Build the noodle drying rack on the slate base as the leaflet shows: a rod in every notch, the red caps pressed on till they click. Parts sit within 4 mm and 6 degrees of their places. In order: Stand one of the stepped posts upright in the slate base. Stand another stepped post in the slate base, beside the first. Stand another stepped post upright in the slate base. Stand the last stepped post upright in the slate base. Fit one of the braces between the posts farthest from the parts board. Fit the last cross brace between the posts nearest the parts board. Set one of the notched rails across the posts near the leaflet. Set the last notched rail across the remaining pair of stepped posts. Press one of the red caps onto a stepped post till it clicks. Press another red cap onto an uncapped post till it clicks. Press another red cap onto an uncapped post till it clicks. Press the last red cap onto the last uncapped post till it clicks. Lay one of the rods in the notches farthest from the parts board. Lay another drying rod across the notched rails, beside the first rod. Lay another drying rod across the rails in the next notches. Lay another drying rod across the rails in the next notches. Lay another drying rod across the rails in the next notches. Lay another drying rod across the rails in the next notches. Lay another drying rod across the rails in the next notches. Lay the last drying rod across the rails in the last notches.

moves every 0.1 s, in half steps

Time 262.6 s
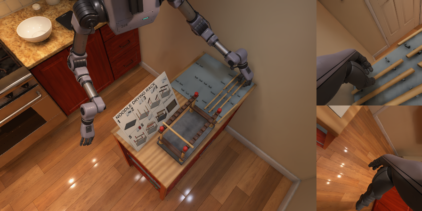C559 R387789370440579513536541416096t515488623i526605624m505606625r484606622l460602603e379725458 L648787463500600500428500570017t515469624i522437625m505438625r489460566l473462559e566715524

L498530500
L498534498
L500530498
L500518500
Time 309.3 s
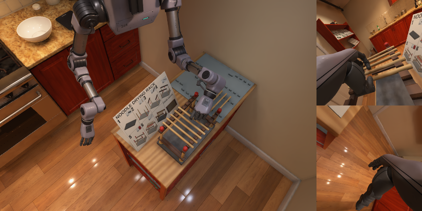C559 R387789371440579513536541416096t515488623i526605624m505606625r484606622l460602603e379725458 L547742374476594475545534583010t515471609i522436611m505457575r489460566l473462559e528721470

Lt500518515i502475516m500490531
Lt500531515i503464512m500461547
Lt501531508i503469504m500440539
Lt500524501i501485499m500454520
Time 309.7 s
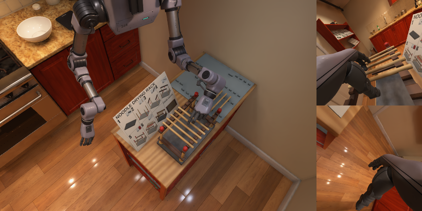C559 R387789370440579513536541416096t515488623i526605624m505606625r484606622l460602603e379725458 L547742374476594475545534583082t515503625i526398625m505413625r489460566l473462559e528721470

Li501495499m500473502
Lt500507498i500497499m500489499
hold
hold
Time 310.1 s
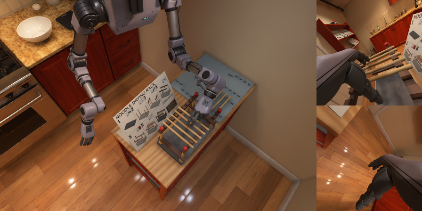C559 R387789370440579513536541416096t515488623i526605624m505606625r484606622l460602603e379725458 L547742374476594475545534583096t515512623i526394624m505395625r489460566l473462559e528721470

Lt500501500
hold
hold
hold
hold
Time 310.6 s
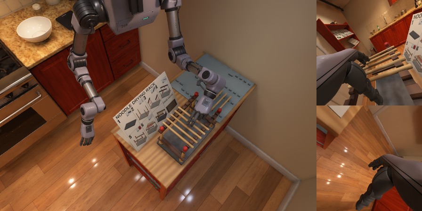C559 R387789370440579513536541416096t515488623i526605624m505606625r484606622l460602603e379725458 L547742374476594475545534583096t515513623i526394624m505394625r489460566l473462559e528721470

L502484504502494500500t500496501i499509501m500504500
L505466511504488500500t500493501i499512501m500508500
L516456530508480499500t500490501i499514501m500511500
L528454553510472499500t500490500i499511500m500511500
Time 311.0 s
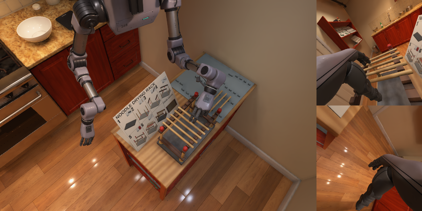C559 R387789370440579513536541416096t515488623i526605624m505606625r484606622l460602603e379725458 L549735377479595476538531587087t515506624i525406625m505402625r489460566l473462559e526722471

L542470570512468499500t500489500i499511500m500511500
L553490576514468498500t500489500i499511500m500511500
L561514574514468498500t500489500i499511500m500511500
L566532569514468498500t500489500i499511500m500511500
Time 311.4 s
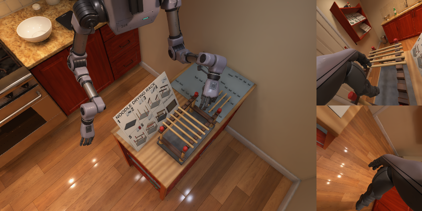C559 R387789370440579513536541416096t515488623i526605624m505606625r484606622l460602603e379725458 L560732393486597480515522596061t515493624i524419625m505415625r489460566l473462559e529727483

L568548563512468499500t500488500i499511500m500512500
L569556557512466497500t500489500i499511500m500512500
L566562549510466497500t500490500i499511500m500511500
L563566541510466497500t500490500i500504500m500511500
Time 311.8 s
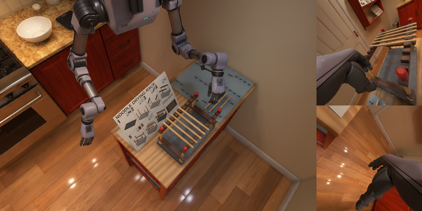C559 R387789370440579513536541416096t515488623i526605624m505606625r484606622l460602603e379725458 L576744406491599486490513599034t515480624i522433625m505429625r489460566l473462559e536729498

L561566537510464497500t500491500i500504500m500504500
L560568535508464497500t500492500m500505500
L560570533508464497500t500499500i500504500m500501500
L560570529508464497500i500501500
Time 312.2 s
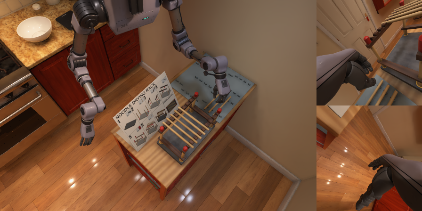C559 R387789371440579513536541416096t515488623i526605624m505606625r484606622l460602603e379725458 L588757413495599490467508594020t515471624i522436625m505436625r489460566l473462559e537730505

L557570526508464497500t500499500m500501500
L557570526508466497500t500496500i500501500
L557572526508466497500t500499500i500499500
L553568522508466497500t500499500i500501500
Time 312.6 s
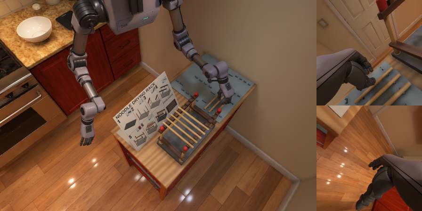C559 R387789371440579513536541416096t515488623i526605624m505606625r484606622l460602603e379725458 L603775420498600496440502580017t515469624i522438625m505437625r489460566l473462559e539729505

L536554514508472497500i500499500
L521542508506478497500
L508532503504488498500
L502526500
